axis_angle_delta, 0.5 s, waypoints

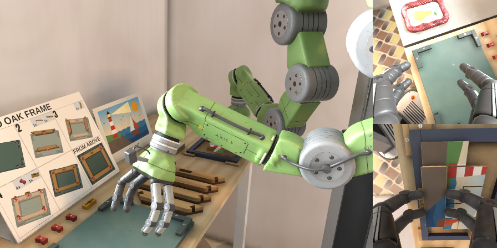R 159 -491 44, 0 0 -100, 88 -47 0, 33, tips 18 -24 131, 18 24 130, -18 24 130, -18 -24 130. L 501 132 133, 36 31 -88, 64 -77 0, 91, tips 18 54 147, 18 -53 147, -18 -54 147, -18 54 147. Base. Camera 448 763 570, -7 -94 -34, -100 7 2

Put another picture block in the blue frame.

right position: -0.3 -0.3 -1.2; rotation: 0.85 -0.23 -0.48 0.6; gripper: 1.8; thumb: 0.0 1.9 -1.2; index: 0.0 -2.9 -1.6; middle: 0.0 -2.9 -1.7; ring: 0.0 2.9 -1.8
left position: 0.0 0.0 0.0; rotation: 1.00 -0.06 -0.01 0.1; gripper: 9.1; thumb: 0.0 -0.1 0.0; index: 0.0 0.0 0.0; middle: 0.0 0.0 0.0; ring: 0.0 0.0 0.0
base: 0.0 0.0 0.0
